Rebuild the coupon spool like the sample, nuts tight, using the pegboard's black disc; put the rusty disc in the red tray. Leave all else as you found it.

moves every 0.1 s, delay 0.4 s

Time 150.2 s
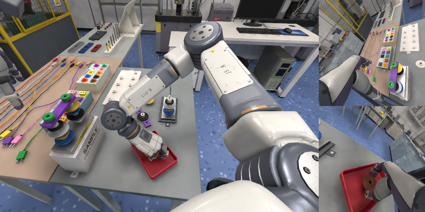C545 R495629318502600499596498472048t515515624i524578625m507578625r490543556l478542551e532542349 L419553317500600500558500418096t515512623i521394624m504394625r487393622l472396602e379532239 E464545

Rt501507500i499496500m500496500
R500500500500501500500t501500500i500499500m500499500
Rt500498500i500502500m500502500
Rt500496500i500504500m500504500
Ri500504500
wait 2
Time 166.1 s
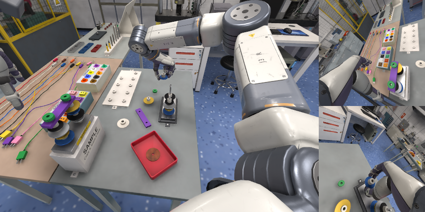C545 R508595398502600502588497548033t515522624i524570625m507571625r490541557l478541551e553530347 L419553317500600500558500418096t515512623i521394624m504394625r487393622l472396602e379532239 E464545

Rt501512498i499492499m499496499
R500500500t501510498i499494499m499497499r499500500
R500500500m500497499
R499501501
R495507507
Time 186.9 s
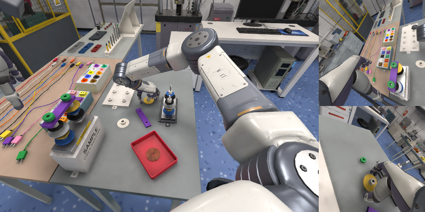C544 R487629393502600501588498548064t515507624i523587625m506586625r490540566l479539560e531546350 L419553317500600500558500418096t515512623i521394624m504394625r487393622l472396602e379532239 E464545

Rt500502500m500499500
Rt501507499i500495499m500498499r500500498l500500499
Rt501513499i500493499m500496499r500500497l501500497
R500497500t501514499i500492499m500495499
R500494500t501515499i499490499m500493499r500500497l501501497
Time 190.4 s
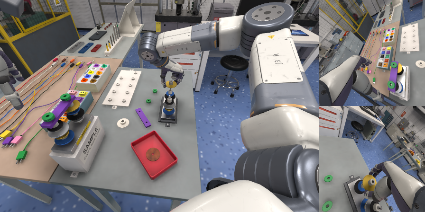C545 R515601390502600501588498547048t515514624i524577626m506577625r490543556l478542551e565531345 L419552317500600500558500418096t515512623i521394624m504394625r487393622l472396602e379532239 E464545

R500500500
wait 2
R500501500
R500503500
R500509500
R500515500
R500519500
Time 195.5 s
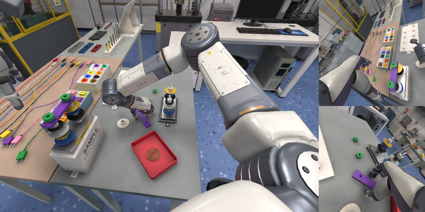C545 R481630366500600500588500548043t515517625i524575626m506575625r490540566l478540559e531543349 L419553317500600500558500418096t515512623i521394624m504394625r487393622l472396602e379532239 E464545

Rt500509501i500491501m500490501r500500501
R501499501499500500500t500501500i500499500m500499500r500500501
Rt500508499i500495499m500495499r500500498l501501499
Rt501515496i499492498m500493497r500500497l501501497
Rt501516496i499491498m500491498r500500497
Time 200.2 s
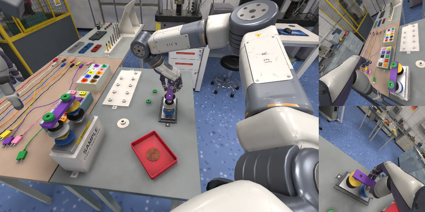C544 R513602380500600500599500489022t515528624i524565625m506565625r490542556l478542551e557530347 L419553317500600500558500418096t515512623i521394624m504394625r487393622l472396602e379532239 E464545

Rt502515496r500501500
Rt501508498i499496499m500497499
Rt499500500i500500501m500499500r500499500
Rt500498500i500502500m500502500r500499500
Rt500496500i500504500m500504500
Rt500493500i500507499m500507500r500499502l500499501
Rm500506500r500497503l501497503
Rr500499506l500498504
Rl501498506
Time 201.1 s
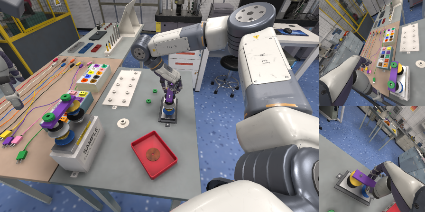C544 R513604380500600500599500489025t515527624i524567626m506566625r490542556l478542551e557531347 L419553317500600500558500418096t515512623i521394624m504394625r487393622l472396602e379532239 E464545

Rr500500504
Rl500500504
R500493500r500500502l500500502
R500482500r500500502l500500502
R495475502500495500500r500500502
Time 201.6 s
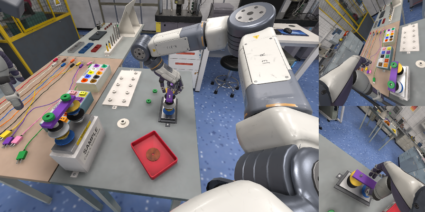C545 R513604380500600500599500489038t515520624i524573625m506573625r490540561l478540554e557531347 L419553317500600500558500418096t515512623i521394624m504394625r487393622l472396602e379532239 E464545

R487477507500486500500e492486497
R475489513500477500500
R462503519500470500500
R455519521500467500500
R455531522500464500500
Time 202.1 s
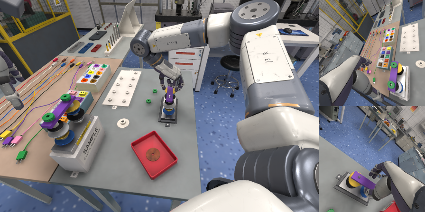C545 R513600380500600500599500490038t515520624i524574625m506574625r490540565l479539559e557529346 L419553317500600500558500418096t515512623i521394624m504394625r487393622l472396602e379532239 E464545

R462541519501464500500
R470548515501464500500
R480548510501467501500e499525506
R489542506500470501500e510523505
R496529503500478501500
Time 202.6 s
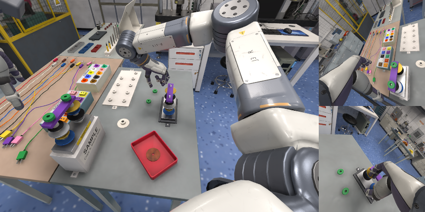C545 R496601388500600499593500538038t515520624i524574625m506574625r490540566l479539560e545529347 L419553317500600500558500418096t515512623i521394624m504394625r487393622l472396602e379532239 E464545

R499514500
hold
R500501499
hold
R500501500500500500500
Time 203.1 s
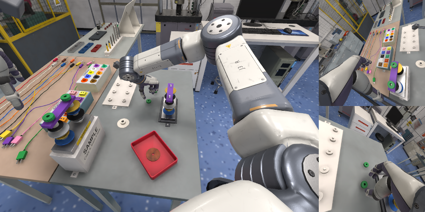C545 R487621393501600500562500579038t515520624i524574625m506574625r490540566l479539560e543539349 L419553317500600500558500418096t515512623i521394624m504394625r487393622l472396602e379532239 E464545

hold
R500505500
R500516500e502515502
R500523500e501522503
R501523500
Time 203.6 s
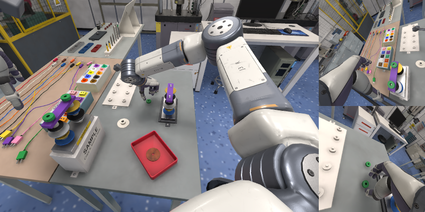C545 R487622393500600500560500580038t515520624i524574625m506574625r490540566l479539560e544539350 L419553317500600500558500418096t515512623i521394624m504394625r487393622l472396602e379532239 E464545

R500516501
hold
hold
hold
hold
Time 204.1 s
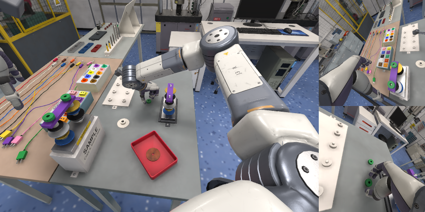C545 R487629393500600500560500580038t515520624i524574625m506574625r490540566l479539560e544545350 L419553317500600500558500418096t515512623i521394624m504394625r487393622l472396602e379532239 E464545

Rt500506500i500495500m500494500
R500499499t500512500i500489500m500488500
Ri500489500
R500500500t500504499i500499500m500499499
Rt501508497i500499499m500497498r500501498l500500498
Rt501515495i499496498m499494497r500500497l501500497
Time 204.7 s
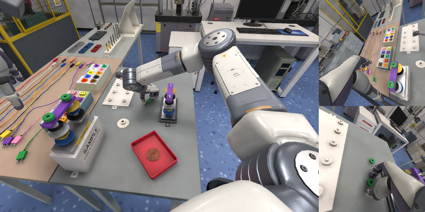C545 R487631393500600500560500580036t515521624i524573625m506572625r490540566l479539560e543546351 L419553317500600500558500418096t515512623i521394624m504394625r487393622l472396602e379532239 E464545

Rt501515496i499493498m499492497
Ri499493498r500500497l501501497
R500498500i499492498m500492497r500500497
R500493500l500500498
R500481500r500500497l500500498
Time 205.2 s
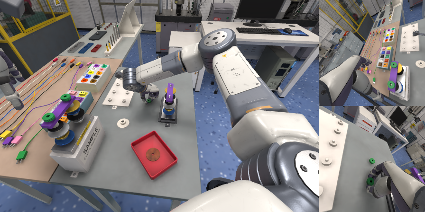C545 R487631393500600500560500580019t516531623i524566625m506565625r490540564l479539558e543546351 L419553317500600500558500418096t515512623i521394624m504394625r487393622l472396602e379532239 E464545

R501470499500498500500
R507462494500489500500t500514496m500493498r500501497l500501498
R514460488500478500500
R523459481500468500500
R528460475500463500500r499501499l500501499
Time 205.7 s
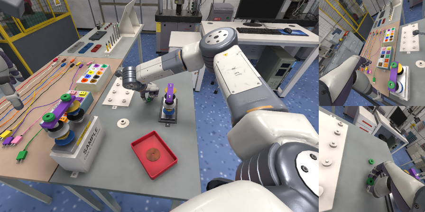C545 R487628393500600500560500580018t515531624i524565625m506564624r490540560l479540554e544545350 L419553317500600500558500418096t515512623i521394624m504394625r487393622l472396602e379532239 E464545

R532462471500460500500
R532463470499458500500
R532465470499458500500r500501499l500501499
R532467471500459500500
R528473475500463500500
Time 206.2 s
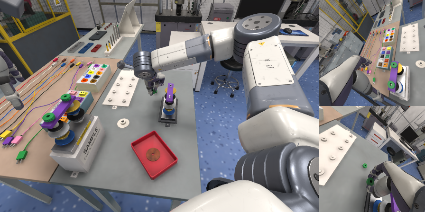C545 R493611388500600500532500595018t515531624i524565625m506564625r491541557l479541552e566536346 L419553317500600500558500418096t515512623i521394624m504394625r487393622l472396602e379532239 E464545

R521480482500469500500
R511489490500481500500
hold
R500500500499498500500
hold
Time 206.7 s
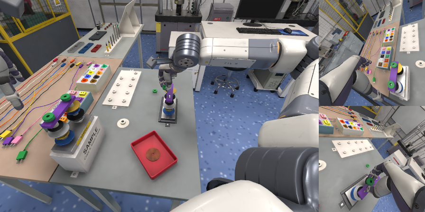C544 R509593372500600500460499592018t515531624i524565625m506564625r490542556l478542551e600544329 L419553317500600500558500418096t515512623i521394624m504394625r487393622l472396602e379532239 E464545

hold
hold
R500500500
R500502500
R501510498
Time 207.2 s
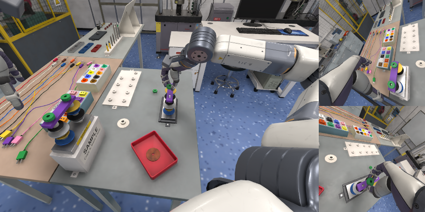C545 R512590370499600500445500583018t515531624i524565625m506564625r490542556l478542551e606548324 L419553317500600500558500418096t515512623i521394624m504394625r487393622l472396602e379532239 E464545

R502520497500500499500
R502523498
R501520499
R500515500
R500511500500504500500
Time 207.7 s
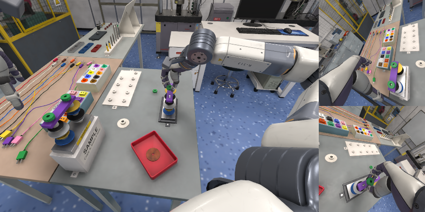C545 R512592369500600500445500583018t515531624i524565625m506564625r490542556l478542551e606548324 L419553317500600500558500418096t515512623i521394624m504394625r487393622l472396602e379532239 E464545

R500506500500521500500
R499502500500539500500e477492521
R498501500500553500500
R498501500500560500500
R498501500500562500500e443478536
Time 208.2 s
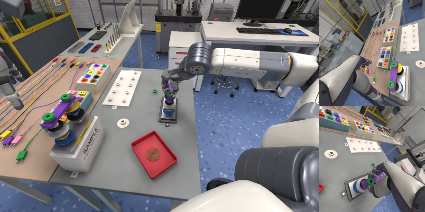C545 R513600369500600500446500584018t515531624i524565625m506564625r490542556l478542551e606550324 L419553317500600500558500418096t515512623i521394624m504394625r487393622l472396602e379532239 E464545

R498501501500563499500
R498501501500563499500e443479526
R498501501499563499500e444476519
R499500502499563499500t503514496m500492497r500501500e449472512
R499500502499564499500e458480508
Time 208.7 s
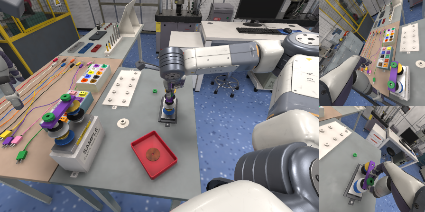C544 R512600369499600500525501597018t514531624i524565625m506564625r490542556l478542551e589543337 L419553317500600500558500418096t515512623i521394624m504394625r487393622l472396602e379532239 E464545

R499500502500564500500e465486505
R499500502500563500500
R500500502500563500500e485501503
R500501502499563501500
R500500503499563501500
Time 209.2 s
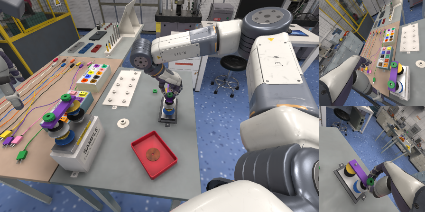C544 R512600370500600500599500517018t514531624i524564625m506564625r490543556l478542551e565533346 L419553317500600500558500418096t515512623i521394624m504394625r487393622l472396602e379532240 E464545

R501500502500563501500
R501500502500564501500
R501500502500563501500
R502500502500563501500
R502500501500563501500
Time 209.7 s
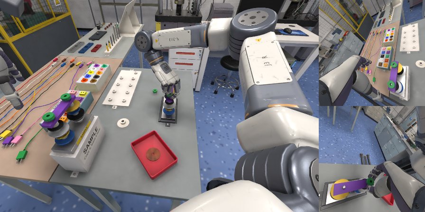C544 R512600370501600500565500424018t514531624i524565625m506564625r490543556l478542551e559534347 L419552317500600500558500418096t515512623i521394624m504394625r487393622l472396602e379532239 E464545

R502500501501564501500e552505480
R502500501501563502500
R502500500501564502500
R502500500500564502500e555521467
R501500500500547502500
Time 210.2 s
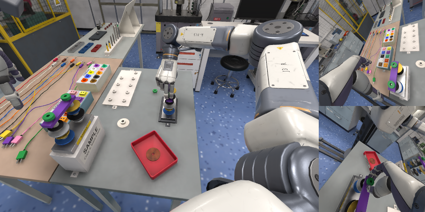C544 R513600370501600500467501406018t515531624i524565625m506564625r490543556l478542551e574539344 L419552317500600500558500418096t515512623i521394624m504394625r487393622l472396602e379532239 E464545

R501499500500524502500
hold
R500500501
hold
hold
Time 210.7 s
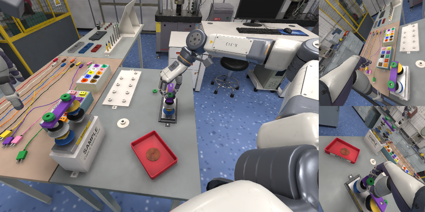C544 R513600370501600500406500466018t514531624i524565625m506564625r490543556l478542551e597545331 L419553317500600500558500418096t515512623i521394624m504394625r487393622l472396602e379532239 E464545

hold
hold
R501500501
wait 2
R500500501500498499500t502509497i499495498m500495498
R499499501500491499500t500502500i500499500m500499500
R499499501500473500500t500498500i500501500m500501500
R499499501500454500500t499496500i500503500m500503500
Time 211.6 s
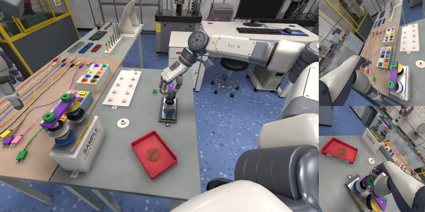C544 R513600370500600500404500471018t515531624i524565625m506564625r490543556l478542551e599546330 L419553317500600500558500418096t515512623i521394624m504394625r487393622l472396602e379532239 E464545

R499500501500441500500i500503500m500503500
R498500500500437500500
R499500500500437500500e447489524
R499499500500438500500t500499500i500498500m500501500
R499500500500439499500t500498500i500499500r500500503l500500503
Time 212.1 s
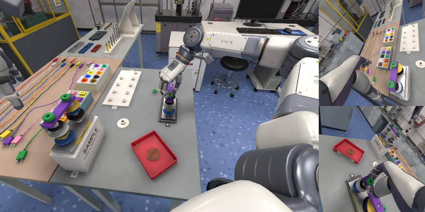C544 R513600370500600500418500443023t516529624i524568625m506566625r490543556l478542551e592543335 L419552317500600500558500418096t515512623i521394624m504394625r487393622l472396602e379532239 E464545

R499500500500438499500r500499504l501498505
R499500500500438499500i500501500r500496505l500498503
R500500500500438500500r500498505l501497504e478489503
R500500499500438500500t500499500r500501504l500499504e484480499
R500499499501438500500r500501503l501499504
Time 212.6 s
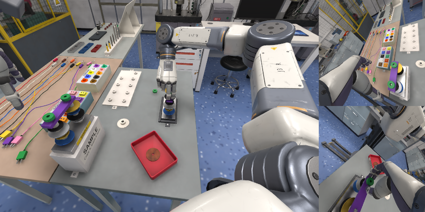C544 R512600370499600500507500400027t515526624i524568625m506569625r490543557l478542552e568539346 L419553317500600500558500418096t515512623i521394624m504394625r487393622l472396602e379532239 E464545

R500500499501438500500r500500502
R500500499500439500500e511490495
R500500500500438500500r500499501
R500500499500438499500
R500500499500438500500r500500501
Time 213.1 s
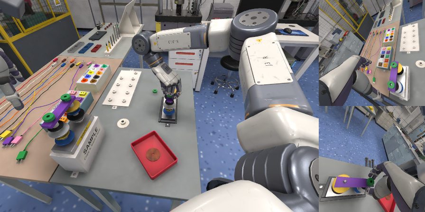C545 R512600370500600500590500456029t515525624i524569625m506569625r490541564l478539558e559533347 L419553317500600500558500418096t515512623i521394624m504394625r487393622l472396602e379532239 E464545

R500500499500439500500
R501500500500438500500
R501500499500439500500
R501500499500438500500e561534472
R501500500500439500500
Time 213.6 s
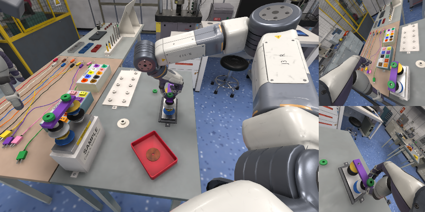C544 R512600370500600500584500554029t515525624i524569625m506569625r490540565l479539559e569531344 L419553317500600500558500418096t515512623i521394624m504394625r487393622l472396602e379532239 E464545

R502501501501441500500
R502500501501445501500
R501500502501460501500
R501500502500481501500
R500500501499495501500
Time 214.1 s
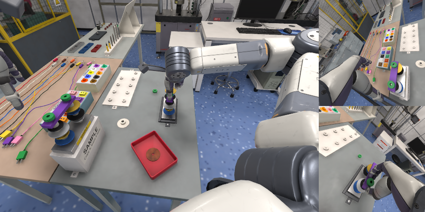C544 R512600369501600499507501600029t515525624i524569625m506569625r490540566l479539559e595542333 L419553317500600500558500418096t515512623i521394624m504394625r487393622l472396602e379533239 E464545

hold
hold
R500501500t500504501i500496501m500495500
R500501500500504500500
R500501500500520500500t500504500i500495500m500495500
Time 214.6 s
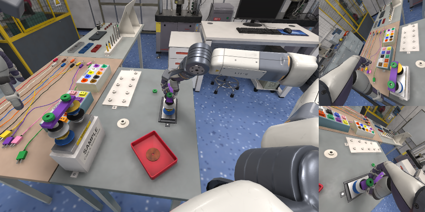C545 R513600370500600500445500583029t515525624i524569625m506569625r490540566l479539559e606550324 L419553317500600500558500418096t515512623i521394624m504394625r487393622l472396602e379532239 E464545

R500500500499539500500i500498499m500499499
R499500500500553500500t501507498i499497499m500498499r500500499l500500499
R498500500500560500500t502514496i499494498m500494497r500500497l500500498
R498500500500562499500t503520493i498490497m499491496l501500497
R498500501500563499500t503519494m499492497r500500497e440476532
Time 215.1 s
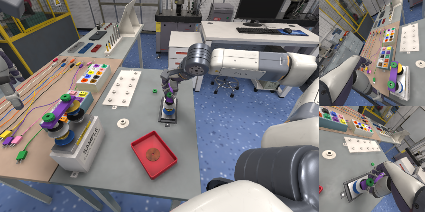C545 R513600370500600500453500588022t515527625i524565626m506564625r490540566l479539559e605549325 L419553317500600500558500418096t515512623i521394624m504394625r487393622l472396602e379532239 E464545

R498499501500563499500m499492497r500500497l501501497
R499499502501564499500e446484520
R499500502500564499500r500500497l500500498e451483514
R499499502500564499500r500500497l500500498e457482509
R499499502500564499500e465487506
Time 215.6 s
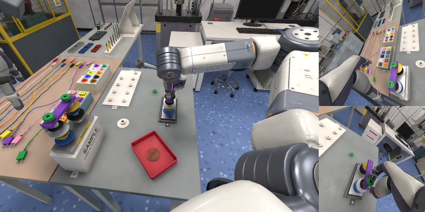C544 R512600369499600499544501590018t514530624i523564625m506563624r490540563l479539557e584540340 L419553317500600500558500418096t515512623i521394624m504394625r487393622l472396602e379532239 E464545

R500499502500563500500r499501498l500501498e475496505
R500499502500563500500
R500500502500564500500
R500500502499564500500r500501498l500501499e503508501
R501500502500563501500
